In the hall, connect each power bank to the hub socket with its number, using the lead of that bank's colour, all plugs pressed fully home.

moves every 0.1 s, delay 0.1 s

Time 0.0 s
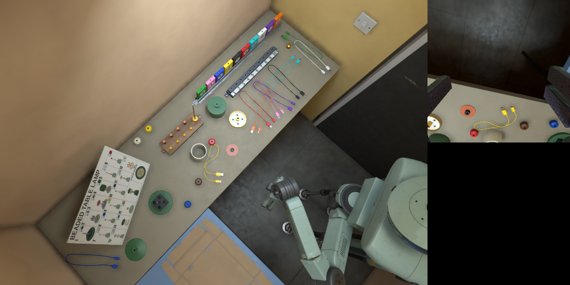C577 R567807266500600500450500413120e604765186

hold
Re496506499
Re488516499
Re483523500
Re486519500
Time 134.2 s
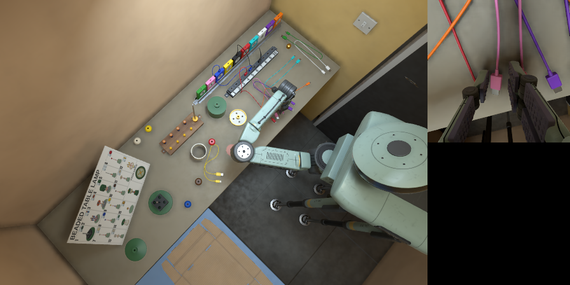C577 R589852378504600493590500543027e533796310

hold
hold
hold
R499500500500502500500
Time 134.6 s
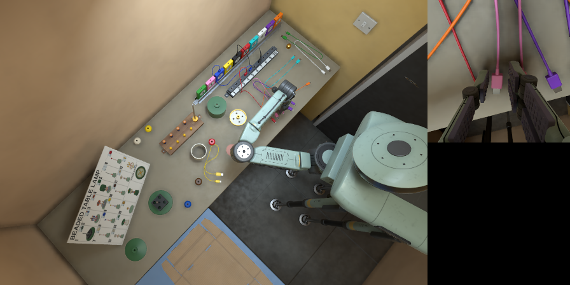C577 R589852378504600493590500543027e533796310

R498501499500505500500
R499505499
R500508500
R500507500
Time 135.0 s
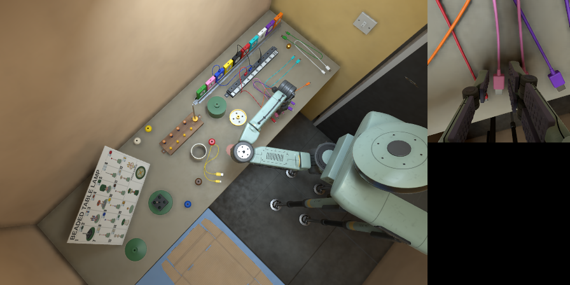C577 R588853378504600493592500539027e533797309

hold
hold
hold
R500501500500500500473
hold
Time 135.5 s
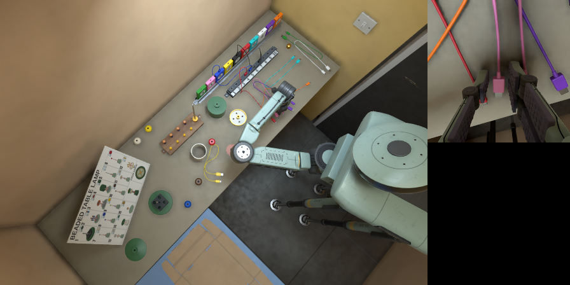C577 R588854378504600493592499539027e533797309

hold
hold
hold
hold
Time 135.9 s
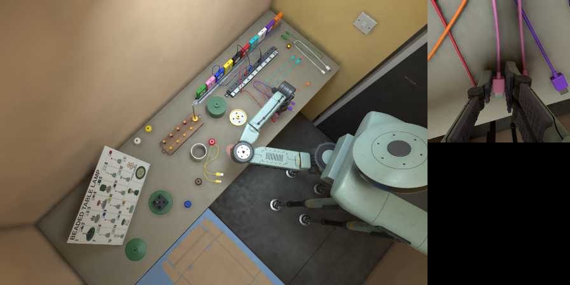C577 R588854378504600493592499539017e533798309

hold
hold
hold
hold
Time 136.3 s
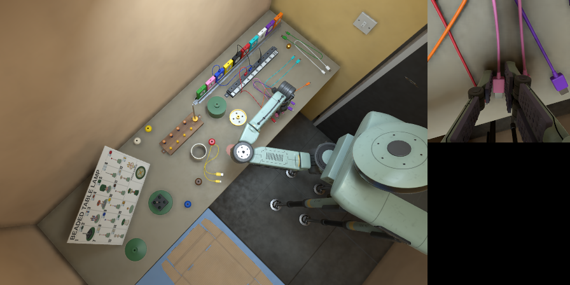C577 R588854378504600493592499539016e533798309

R500492500
R500481500
R500472500e502483501
R499467501501500501500e502479499
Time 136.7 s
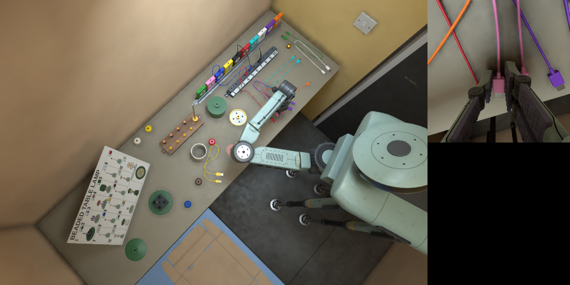C577 R588850378504600493592499539016e533796309

R497461504505498506500e503474498
R495458507510496511500e504471496
R495457508513496512500e507468495
R494456509514496513500e508467493
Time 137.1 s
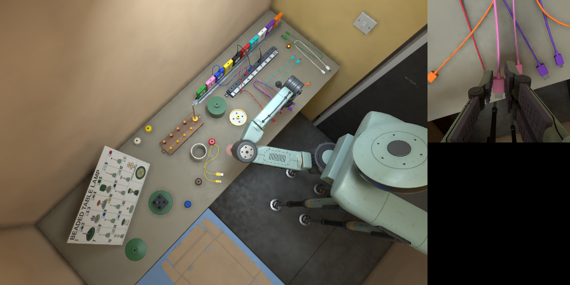C577 R587831380493600504590505542016e535781308

R494456509514496513500e509469494
R494457509514496512500e510472494
R493457509514496512500e509475492
R489458509514496512500e509478491
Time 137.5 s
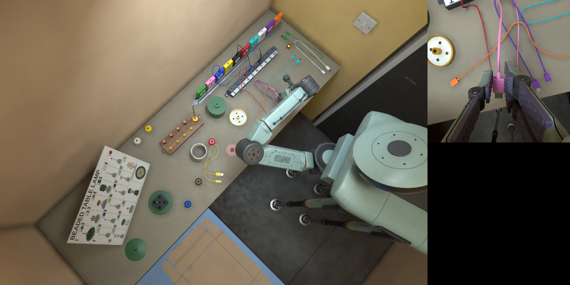C577 R584812384473593524586512550016e539768305

R480465511514496511500e506486487
R471474514515496511500e502495483
R464493516516496512500e497507480
R459511516516497512500e495516479
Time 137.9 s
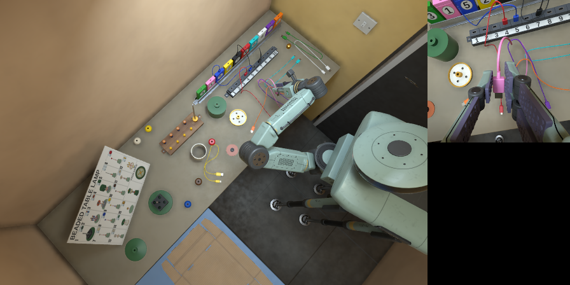C577 R574798389456580541580514558016e540766298

R461522515515497511500
R463528514516497511500
R466530512516498511500
R467530511516498511500
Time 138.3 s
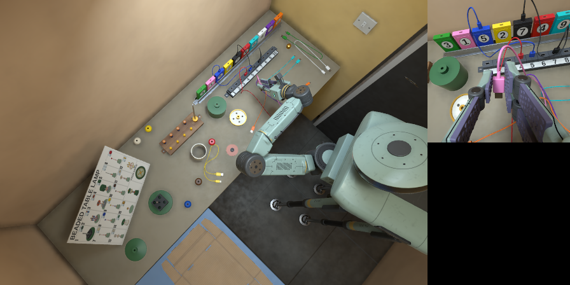C577 R557808396442560555575513565016e537776290

R467530512517498510500
R468529511516499510500
R472529508516499510500
R477529504517499510500
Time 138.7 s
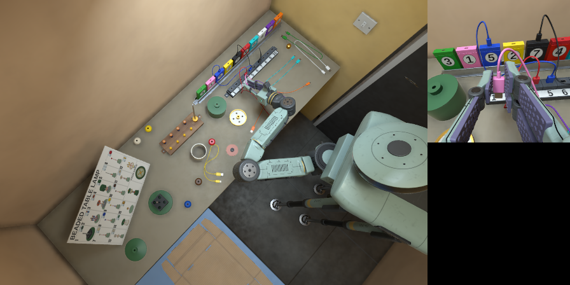C577 R543820401433536565571508570016e534790286

R485527499516499510500
R491524497515500509500
R492519503509500506500
R489514510503500502500
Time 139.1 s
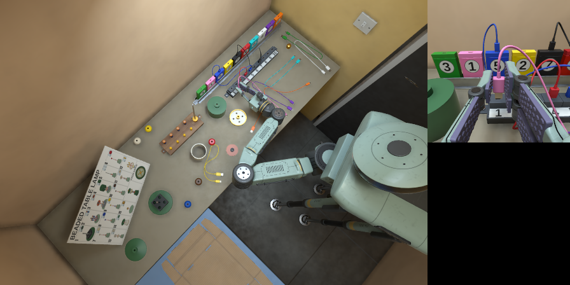C577 R537830401429512569570502571016e534804283

R487513514
R487512513
R490511509
R495509505
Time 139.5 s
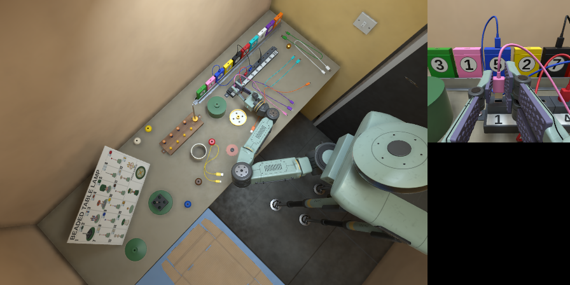C577 R531836407429509570570501571016e534809287

R498505502
R499502501
hold
hold
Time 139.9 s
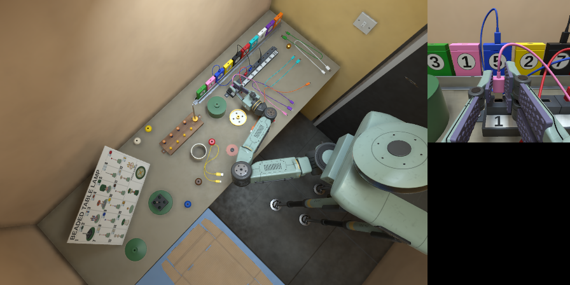C577 R530839408429509570570501571016e534810287

hold
hold
hold
hold
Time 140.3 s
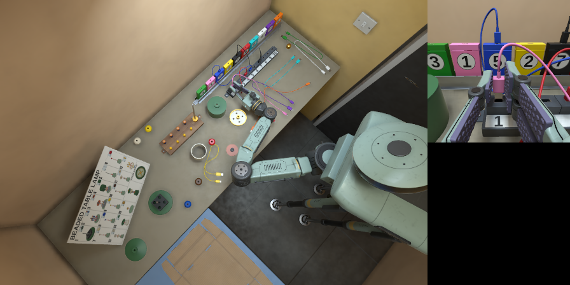C577 R530839408429509570570501571016e534810287

hold
R500501500501500500500
R500502499
R500504499501499500500
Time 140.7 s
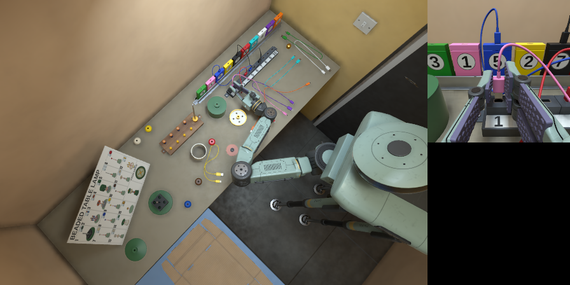C577 R530839408429509570570500571016e534811287

R501506500
R500505501
R499504500
R500506499
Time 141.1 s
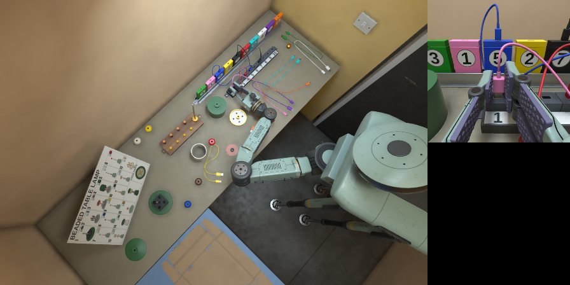C577 R530841408428508569569500572016e534812288

R500510499499500499500
R500513500
R500515500498500498500
R500518500497500497500
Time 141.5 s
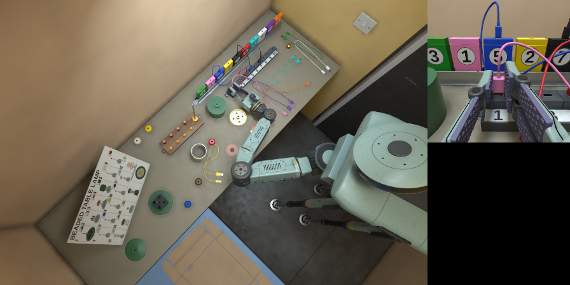C577 R530842407428507569570500572016e534814288

R500521500496500496500
R500520500
hold
hold
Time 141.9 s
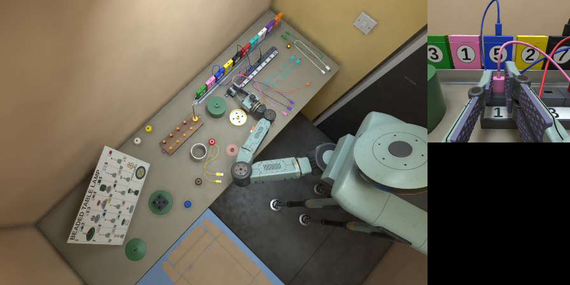C577 R530843407428506569569500572016e534815288

hold
R500508500497500497500
R500500500498500499500
R500499500
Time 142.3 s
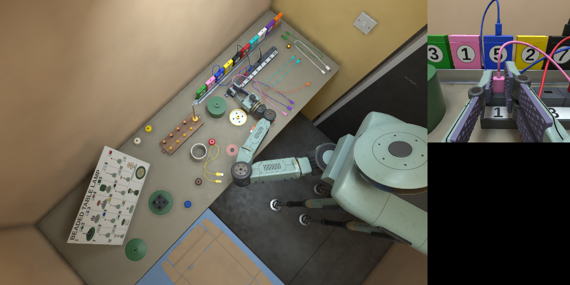C577 R530843408428507569569500572016e534815288

hold
hold
R500499500500500500511
hold
hold
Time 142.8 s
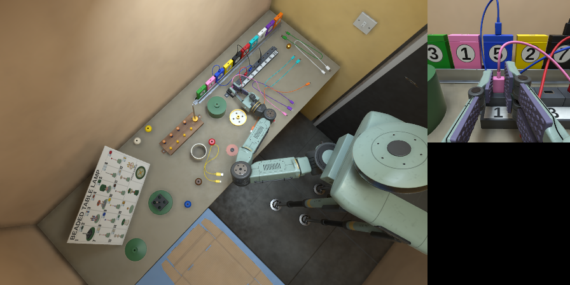C577 R530843408428508569569500572016e534814288

hold
hold
hold
hold
hold
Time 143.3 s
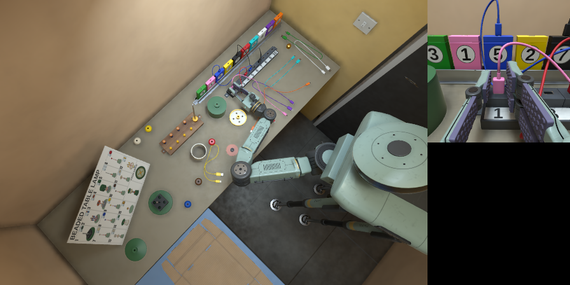C577 R530843408428508569569500572027e534814288

R506499495
R515496485
R517493483496501499500
R513492488488501498500
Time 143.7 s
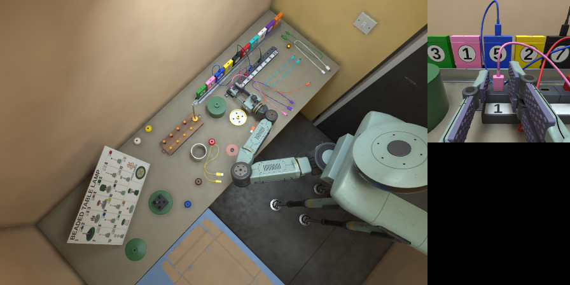C577 R534842403429509569570500572027e534812285

R508492493482501497500
R508492494481503496500
R509493493481504496500
R509493492481504497500
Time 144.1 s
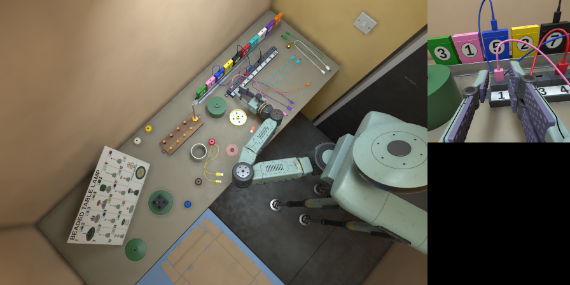C577 R538838400432529567572515567027e534796284

R511495491481504496500
R512496490481505495500
R513498489482506495500
R513499489482506495500e507478496
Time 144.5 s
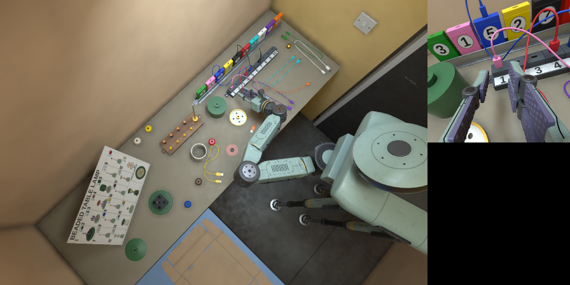C577 R543836396439551560578529555027e538779283

R512501489482506495500e504489496
R513502488482507495500e503491496
R513502488483508495500e500500496
R513502488483508494500e500499498
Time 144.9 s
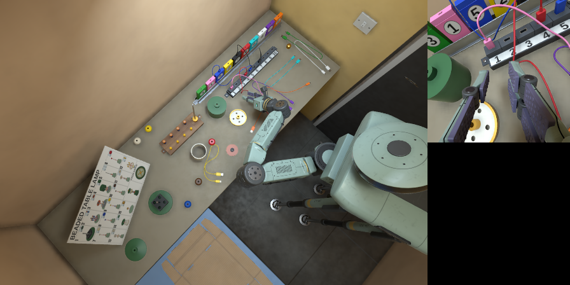C577 R548836391447568551584535541027e539775282

R513503488484509493500e503494500
R514503487484509493500
R514503487485509493500
R514503488485510493500e499499502
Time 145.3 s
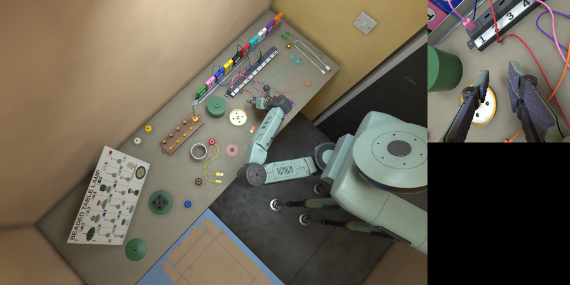C577 R555837385462585537593534517027e540772281

R514503488485510492500e494513506
R514503487486510492500e493516506
R514503487486511491500
R514503487487511491500
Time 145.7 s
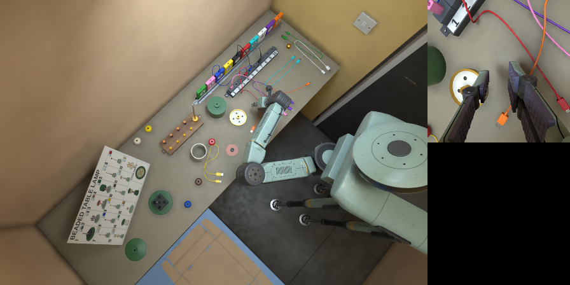C577 R561838379478595522597524495027e538777284

R514503487487511491500
R514503487488511490500
R513503489490510491500
R510502491492508492500
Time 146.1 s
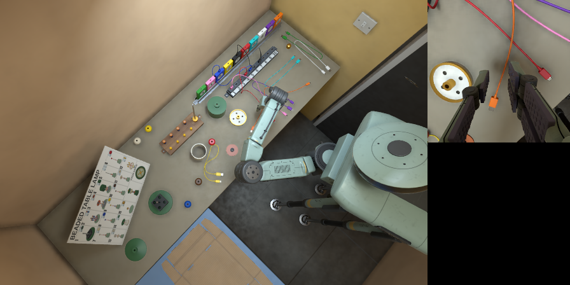C577 R567839374494600506597507476027e537780286

R506501494495505495500
hold
R501500499
hold
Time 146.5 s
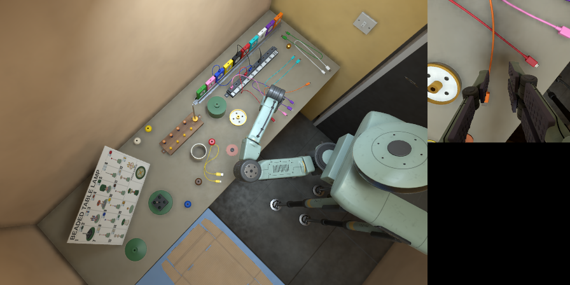C577 R570840371500600500595500469027e536781287

hold
B501503500
B502509500
B502518500
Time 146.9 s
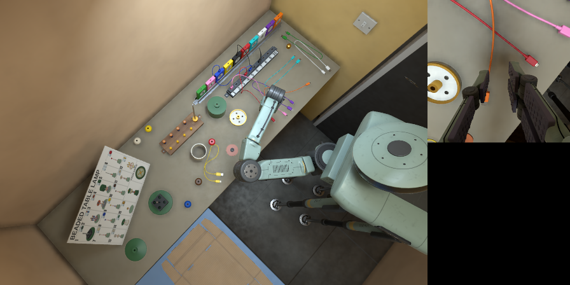C577 R569840371500600500595500469027e536781287

B503527500
R500500499500500500500 B504532500
B505533500
B504530500
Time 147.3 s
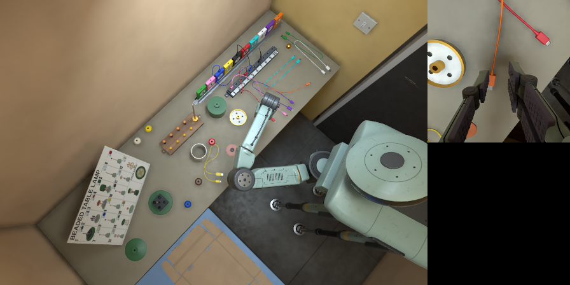C577 R562840361500600500595500469027e529781278

B503525500
B502516500
B501507500
hold
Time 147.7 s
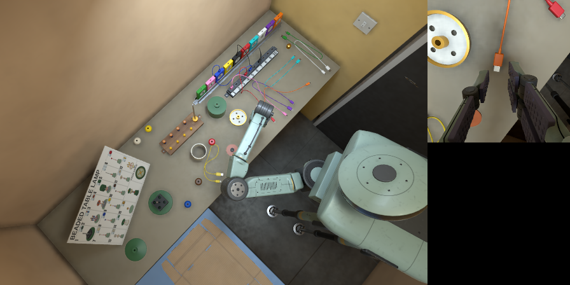C577 R556840353500600500595500469027e522781269

hold
hold
hold
hold
R504515510496503502500
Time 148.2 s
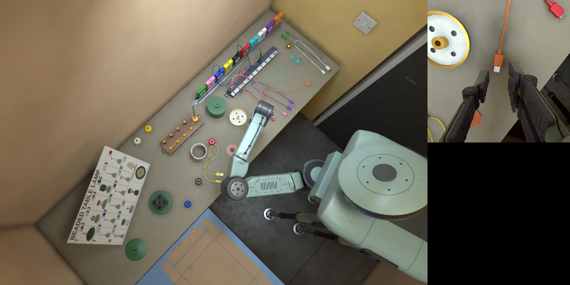C577 R556840353500600500595500469027e522781269

R507529518492506503500
R505530514494505502500e497505533
R501523505
R500514499
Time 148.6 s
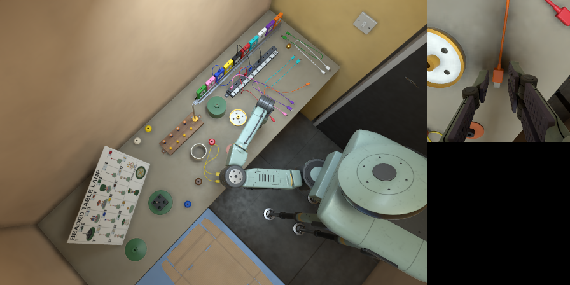C577 R558850359497600492593500464027e521783282

R500508499
R500504500
R500502500
hold
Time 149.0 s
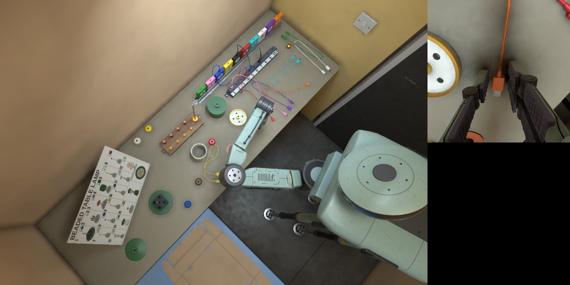C577 R558854358497600493593500464027e520785282

hold
R500500500500500500489
hold
hold
hold
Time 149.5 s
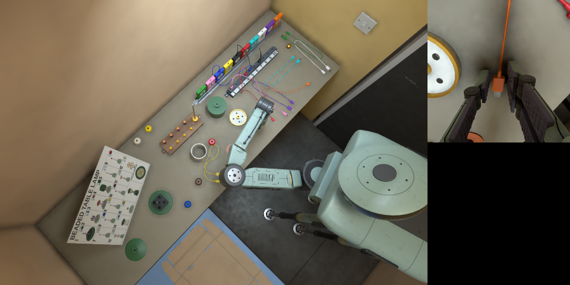C577 R558854358497600493593500464021e520785282

R500502500
R500505500
R500506500
R500507500
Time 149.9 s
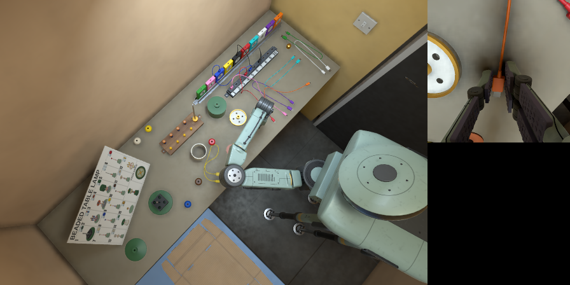C577 R558854358497600493593500464017e520785282

R500506500500500500491
R500504500500500500491
R500503500500500500491
hold
hold
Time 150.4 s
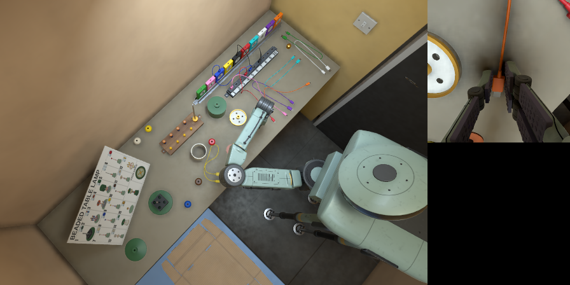C577 R558854358497600493593500464017e520785282

hold
hold
R500494500500496500500
R500484500500491500500e502489497
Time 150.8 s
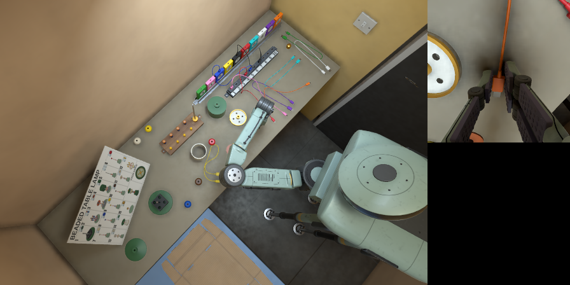C577 R558854358497600493593500464016e520785282

R499473500500487501500e504482497
R501468502501485502500e505479498
R505470512506487505500e507477505
R510474523510489508500e504487515
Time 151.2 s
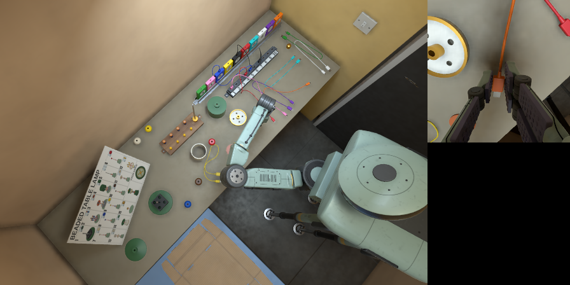C577 R558844359497600493598502481016e522779281

R513478527512490510500e502496522
R513478528513490510500e504491522
R513477528513490509500e506488523
R513479528513491509500e504497527
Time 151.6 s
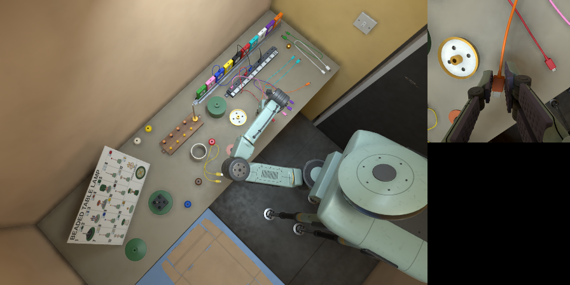C577 R564832371481598510598519501016e525772292

R513481530514491509500e506495529
R514482531515491508500e510489528
R514484531515491508500e509496532
R515486533515491507500e509501535
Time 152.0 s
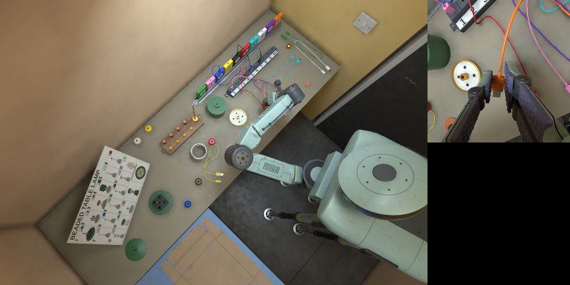C577 R570823384466590527593529520016e528770305

R515490534515492507500
R515492534516492507500
R515494534517493506500
R515497535517493506500
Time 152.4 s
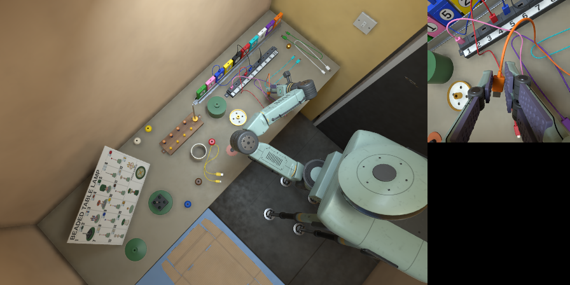C577 R576819399453578541586532539016e535767320

R514499535517493506500
R514500535517494506500
R515502534517495505500e524500532
R514503534517495504500
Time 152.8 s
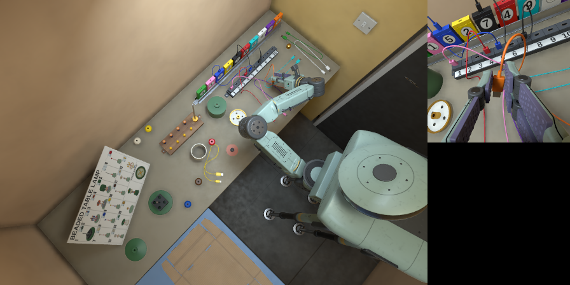C577 R582818413443564552580528553016e542767331

R513504534518495504500
R513507535518496505500
R512511534518496505500
R508514532518497504500
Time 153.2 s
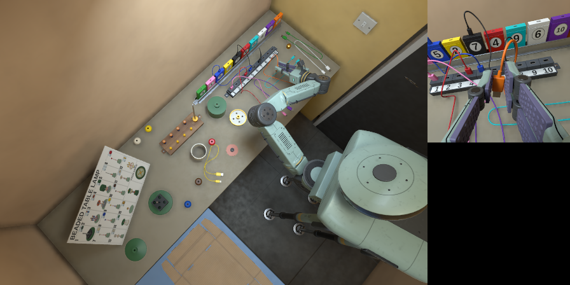C577 R589820430434541563573515567016e556772349

R500517530518498503500
R492518529518498503500
R484519526518499504500e508521512
R479520523517499504500e504519508
